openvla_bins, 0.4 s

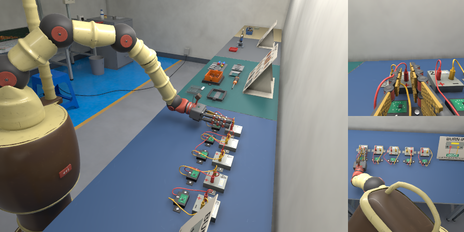R 254 28 1133, 91 34 -24, -38 44 -81, 20. Base. Camera 639, 5 -86 -50

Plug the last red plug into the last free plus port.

82 82 126 142 113 153 87 128 128 128
